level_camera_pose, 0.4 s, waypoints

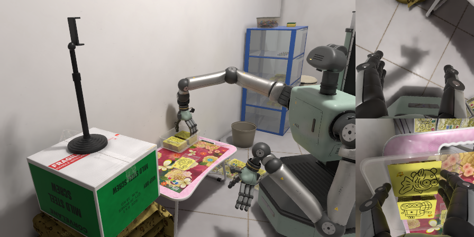R 26 694 1523, 3 100 -1, 80 -4 -60, 106, tips 0 -63 145, 23 61 147, 0 61 147, -23 61 147. L 238 766 983, -42 91 -7, -15 0 99, 126, tips 0 76 145, 23 -74 147, 0 -74 147, -23 -74 147. Camera 1021, -1 37 93, 100 3 0
R507673631503600499580496440106t500500500i500500500m500500500r500500500 L560692496458591493485500599126t500500500i500500500m500500500r500500500

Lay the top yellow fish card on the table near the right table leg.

R507675631503600498580496440106t500501500
